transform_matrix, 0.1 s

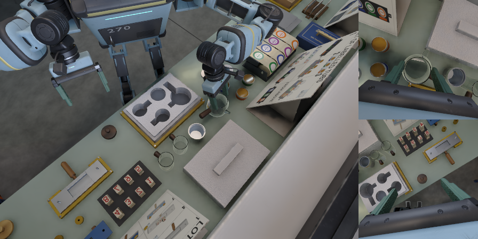R 446 -187 238, 41 7 -91, 18 -98 0, 110. L 509 260 107, 29 22 -93, 61 -79 1, 67. Base. Camera 878 -17 818, -42 13 -90, 27 96 1
right matrix: 0.896 0.181 0.407 0.446 0.166 -0.984 0.071 -0.187 0.413 0.004 -0.911 0.238; gripper: 0.110
left matrix: 0.736 0.613 0.289 0.509 0.573 -0.790 0.216 0.260 0.361 0.007 -0.933 0.107; gripper: 0.067
base: 0.000 0.000 0.000

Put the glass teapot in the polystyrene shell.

left matrix: 0.750 0.592 0.294 0.507 0.554 -0.806 0.208 0.258 0.361 0.007 -0.933 0.144; gripper: 0.061
